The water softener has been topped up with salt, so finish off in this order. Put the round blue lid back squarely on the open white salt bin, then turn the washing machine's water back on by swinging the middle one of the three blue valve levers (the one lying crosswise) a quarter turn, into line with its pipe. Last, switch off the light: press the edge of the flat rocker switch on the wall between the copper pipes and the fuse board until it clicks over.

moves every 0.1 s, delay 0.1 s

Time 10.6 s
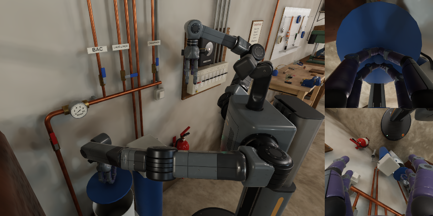C528 R541583502500600500494500400151t522413676i522587676m478587676r478413676e638555525 L425716424501600500506500600000t523506674i522493675m478494675r478507675e501614360

L501551502
L500548501e506537514
L500540500e507533512
L501532501
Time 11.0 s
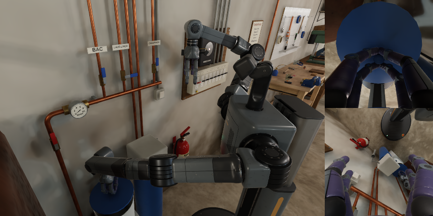C528 R541583502500600500494500400151t522413676i522587676m478587676r478413676e638555525 L425737424501600500506500600000t523506674i522493675m478494675r478507675e503630366

L501525501
L501520501
L500511500
hold
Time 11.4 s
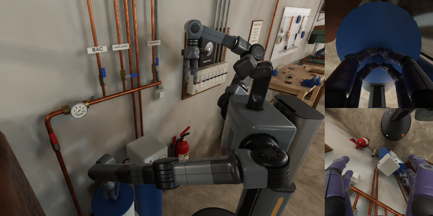C528 R541583502500600500494500400151t522413676i522587676m478587676r478413676e638555525 L425746424500600500506500600000t523506674i522493675m478494675r478507675e506637370

hold
L500499500
hold
hold
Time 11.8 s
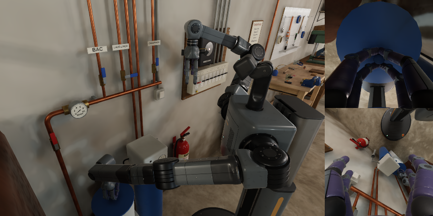C528 R541583502500600500494500400151t522413676i522587676m478587676r478413676e638555525 L425746424500600500506500600000t523506674i522493675m478494675r478507675e506637370

L500502501
L499504502
L500504501
L500503501
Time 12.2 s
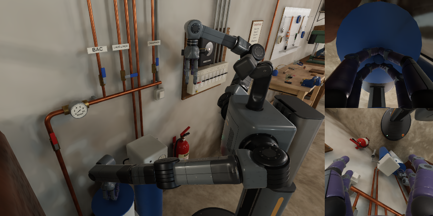C528 R541583502500600500494500400151t522413676i522587676m478587676r478413676e638555525 L425747425500600500506500600000t523506674i522493675m478494675r478507675e507639372

L500503500
L500503500
L500502499
L500503500t499474484i500540473m500538474r500461473
